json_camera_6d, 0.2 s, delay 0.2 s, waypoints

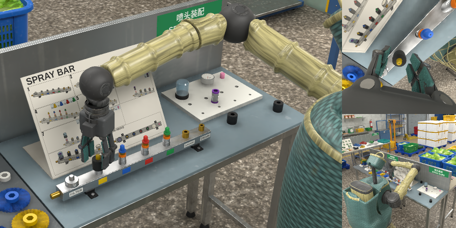R -202 117 1572, -5 84 54, 90 27 -34, 52. Base. Camera 1050, 4 -84 -54
{"arm": {"position": [-0.202, 0.117, 1.572], "rotation": [0.433, -0.465, 0.772, 0.900, 0.272, -0.341], "gripper": 0.052}, "base": [0.000, 0.000, 0.000]}

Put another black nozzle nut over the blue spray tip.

{"arm": {"position": [-0.180, 0.069, 1.559], "rotation": [0.432, -0.472, 0.768, 0.901, 0.269, -0.341], "gripper": 0.052}, "base": [0.000, 0.000, 0.000]}
